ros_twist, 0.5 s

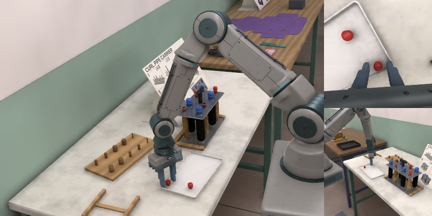R 518 -3 26, 0 0 -100, 58 82 0, 34. Base. Camera 62 1058 906, 35 -82 -46, -94 -34 -10

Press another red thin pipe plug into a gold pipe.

twist: {linear: {x: 0.000, y: 0.000, z: 0.007}, angular: {x: 0.00, y: 0.00, z: 0.00}}
gripper: {position: 0.000}
cmd_vel: {linear: {x: 0.000, y: 0.000}, angular: {z: 0.000}}
